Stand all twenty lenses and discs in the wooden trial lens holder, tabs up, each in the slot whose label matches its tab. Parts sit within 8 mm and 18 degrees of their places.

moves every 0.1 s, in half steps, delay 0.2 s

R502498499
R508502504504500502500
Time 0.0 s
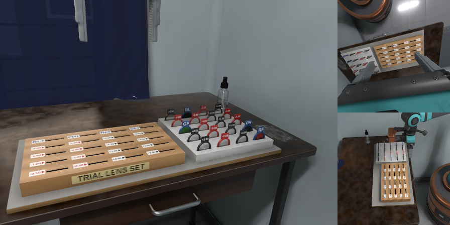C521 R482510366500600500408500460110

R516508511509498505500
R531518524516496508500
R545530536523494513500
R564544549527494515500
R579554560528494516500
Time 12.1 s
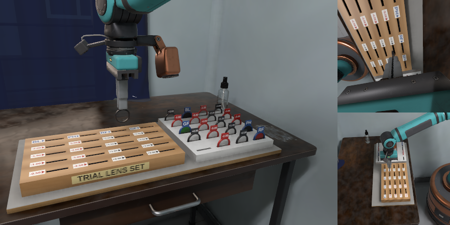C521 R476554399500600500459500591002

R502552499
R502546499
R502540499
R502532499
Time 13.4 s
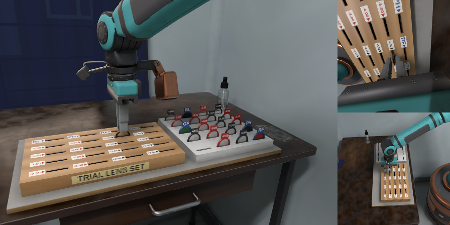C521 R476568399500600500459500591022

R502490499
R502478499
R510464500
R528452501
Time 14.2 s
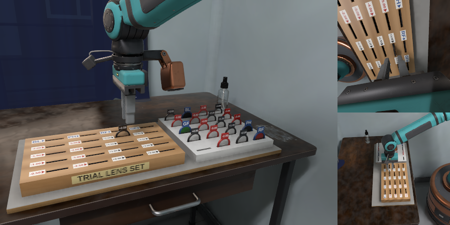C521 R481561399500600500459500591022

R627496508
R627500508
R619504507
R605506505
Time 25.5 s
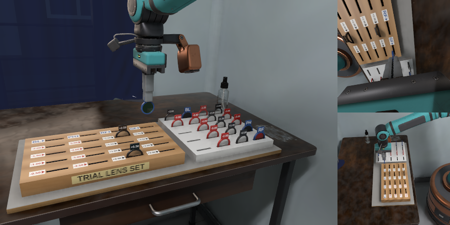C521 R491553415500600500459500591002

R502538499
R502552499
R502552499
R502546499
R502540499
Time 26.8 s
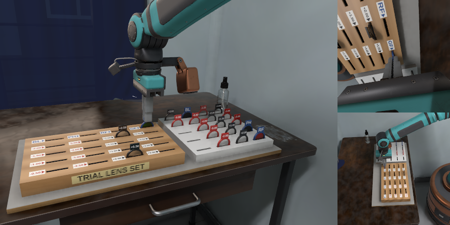C521 R490568415500600500459500591002

hold
R502496499
R502490499
R502478499
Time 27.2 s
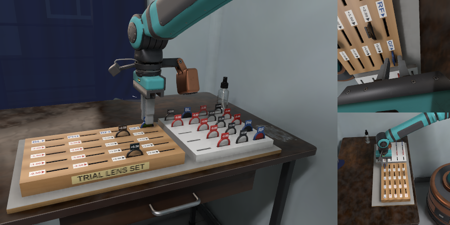C521 R491568415500600500459500591022

R508464501
R522450508
R546452520
R573464532
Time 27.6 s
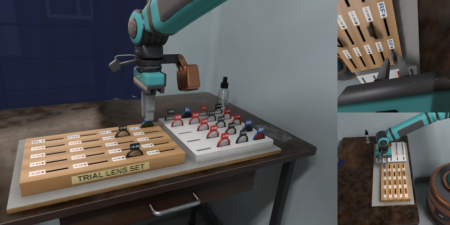C521 R491565415500600500459500591022

R588482538
R588496538
R574506531
R556516523
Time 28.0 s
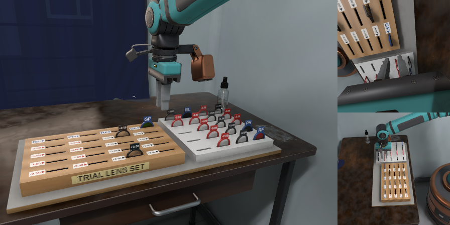C521 R504560421500600500459500591022

R537518515
R521514507
R510508503
hold
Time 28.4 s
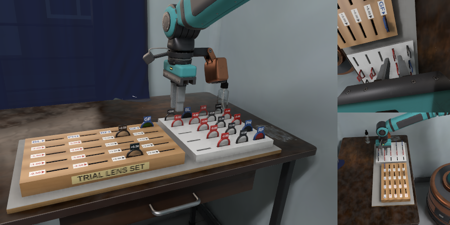C521 R512563425500600500459500591022

hold
hold
hold
R500518497
R500536497
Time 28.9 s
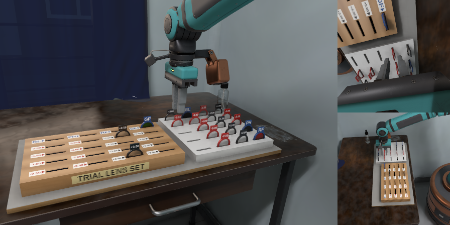C521 R512563425500600500459500591022

R500540497
R500528500500500500478
hold
hold
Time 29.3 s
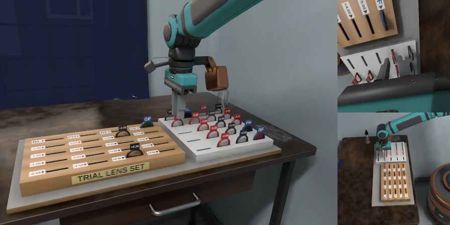C521 R512568425500600500459500591022

R502498499
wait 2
R500484497
R500468497
R499442496
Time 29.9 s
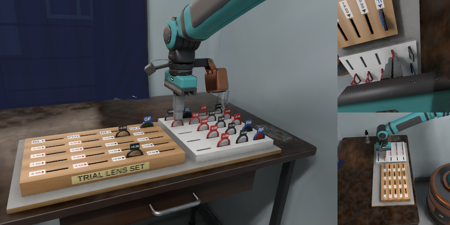C521 R512569425500600500459500591002

R493426491
R473418468
R449422444
R428442420
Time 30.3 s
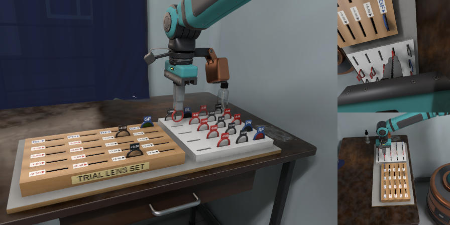C521 R511560424500600500459500591002

R416464408
R411484402
R409492399
R408498397
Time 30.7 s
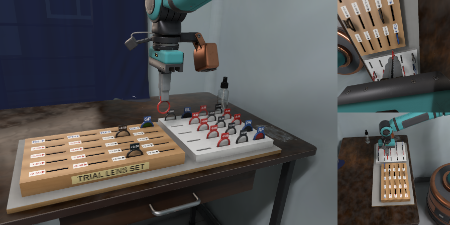C521 R499551412501600500459500591002

R408498397
R409498399
R409498399
R407500400
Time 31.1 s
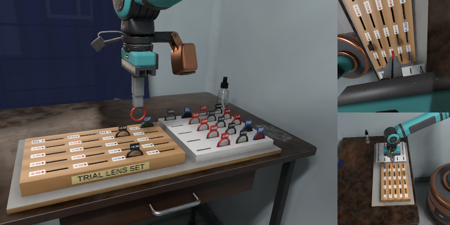C521 R484551395501600501459500591002

R406500398
R409500399
R410500400
R420500410
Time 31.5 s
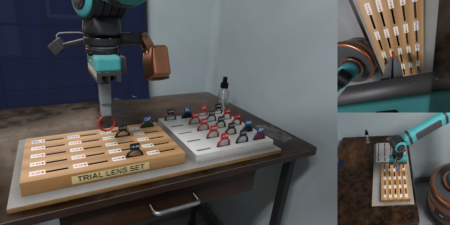C521 R469551378501600500459500591002

R429504421
R444506437
R458510452
R475508471
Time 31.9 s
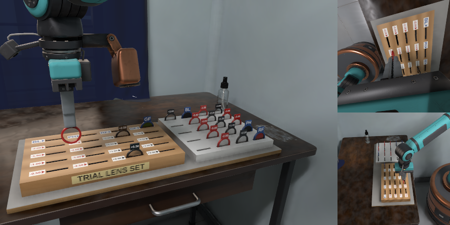C521 R455552364501600500459500591002

R488508484
hold
hold
hold
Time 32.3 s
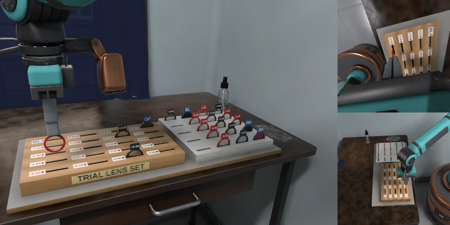C521 R451553359500600500459500591002

hold
hold
hold
R504496499
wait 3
R502518499
R502538499
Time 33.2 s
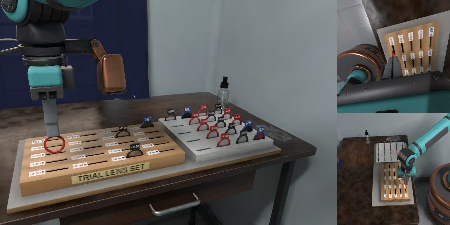C521 R451553359500600500459500591002

R502552499
R503550500
R504544499
R503538500
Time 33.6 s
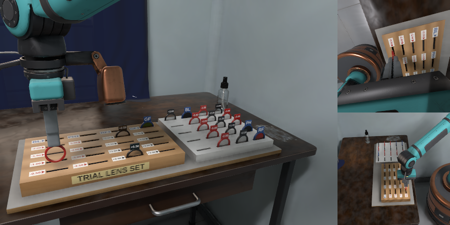C521 R451560359500600500459500591002

R502532499
R502526499
R502516499
hold
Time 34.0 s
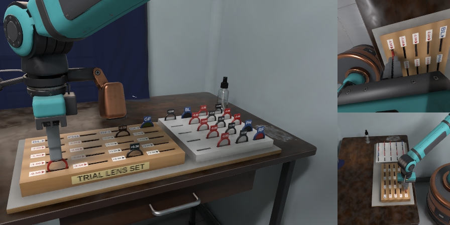C521 R451566359500600500459500591002

hold
hold
R502500499500500500520
hold
hold
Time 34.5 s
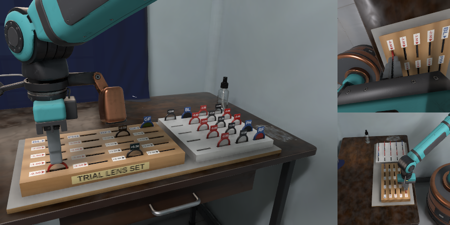C521 R451568359500600500459500591002

hold
R503490500
R503478500
R509462508
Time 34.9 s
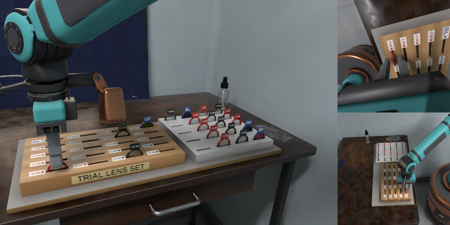C521 R451568359500600500459500591022

R520450522
R540452548
R559464576
R572478596
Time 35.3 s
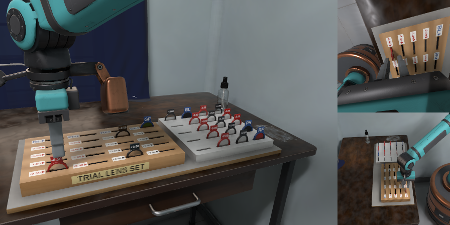C521 R453562362500600500459500591022

R579488606
R582494609
R583498608
R582498609
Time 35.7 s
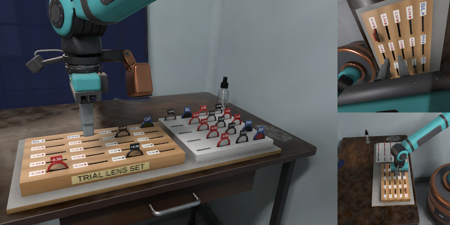C521 R465559379500600499459501591022

R583498610
R583498610
R583498610
R583498610
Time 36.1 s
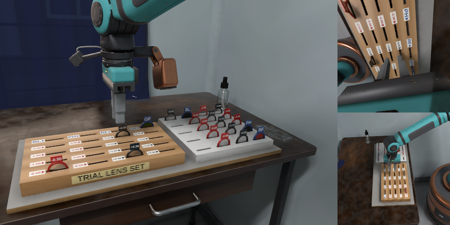C521 R477559395500600499459501591022

R583498610
R582500609
R583502608
R577504602
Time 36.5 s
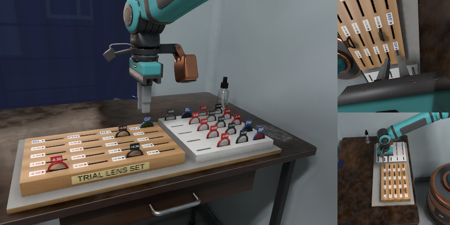C521 R490559413500600499459501591022

R568508591
R555510574
R543516555
R529514538
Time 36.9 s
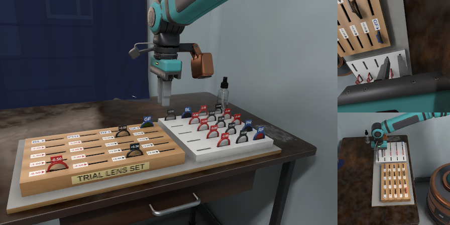C521 R502560430500600499459501591022

R516514521
hold
R503502500
hold
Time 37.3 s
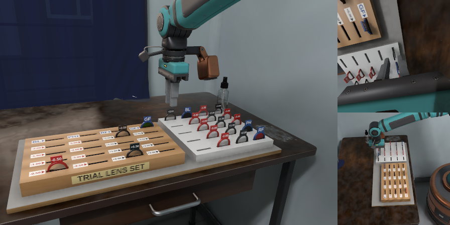C521 R507563436500600500459500591022

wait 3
R499498498
hold
hold
R500498497
R500498497
hold
hold
R499518498
R499536498
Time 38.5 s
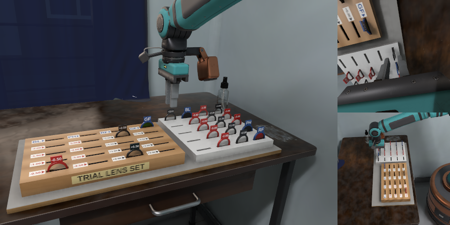C521 R507563436500600500459500591022

R500540500
R502528499500500500478
hold
R500502497
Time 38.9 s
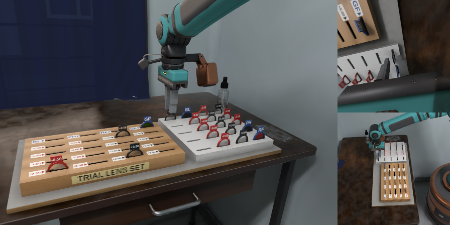C521 R507568436500600500459500591022

hold
hold
hold
hold
R502484499
